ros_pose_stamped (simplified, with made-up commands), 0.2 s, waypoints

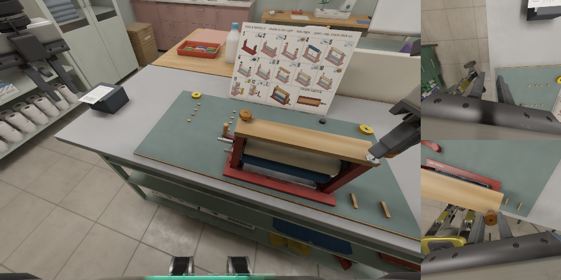R 274 -308 1098, 0 0 -100, 21 -98 0, 27. L 419 330 1119, 0 0 -100, 82 -57 0, 26. Base. Head 0 50. Camera 117 0 1309, 64 0 -77, 0 -100 0
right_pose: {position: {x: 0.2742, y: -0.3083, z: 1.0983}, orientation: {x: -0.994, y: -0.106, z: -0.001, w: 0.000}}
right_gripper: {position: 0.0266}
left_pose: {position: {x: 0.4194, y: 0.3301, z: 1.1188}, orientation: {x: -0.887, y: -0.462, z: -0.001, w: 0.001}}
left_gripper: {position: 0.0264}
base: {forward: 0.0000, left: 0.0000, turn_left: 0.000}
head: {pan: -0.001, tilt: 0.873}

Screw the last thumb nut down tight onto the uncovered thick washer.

right_pose: {position: {x: 0.2740, y: -0.3077, z: 1.0906}, orientation: {x: -0.994, y: -0.106, z: -0.001, w: 0.001}}
right_gripper: {position: 0.0003}
left_pose: {position: {x: 0.4195, y: 0.3300, z: 1.1185}, orientation: {x: -0.887, y: -0.462, z: -0.001, w: 0.001}}
